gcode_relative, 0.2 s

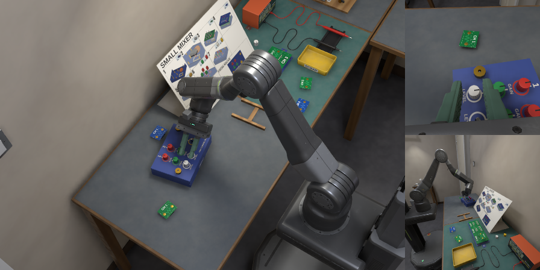R 546 87 112, -11 74 -66, 99 14 -1, 26. Base. Camera -75 752 1652, 34 -41 -85, -83 -56 -6

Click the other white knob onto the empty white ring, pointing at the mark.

G91 G1 X4.8 Y-38.4 Z7.2 A-2.3 B2.4 C-6.2 S35.9
